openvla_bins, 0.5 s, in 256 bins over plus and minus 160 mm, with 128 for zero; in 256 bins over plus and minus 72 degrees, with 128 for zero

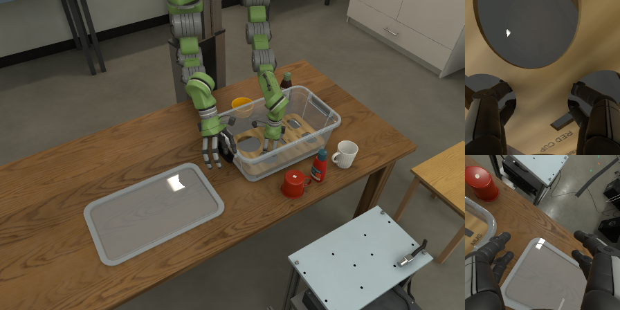R -34 9 1296, 28 91 31, -42 41 -81, 102, tips 19 -59 146, 18 59 147, -18 59 146, -18 -60 146. L 167 -31 1644, -1 67 74, 25 -71 65, 62, tips 18 42 146, 18 -36 145, -18 -34 145, -18 35 146. Base. Camera 1939, 0 -69 -72

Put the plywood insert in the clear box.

138 128 129 129 128 128 207 128 128 128 128 128 128 128 128 128 128 128 128 127 126 126 127 129 127 196 128 143 129 128 109 129 128 108 129 128 148 128 128 128 128
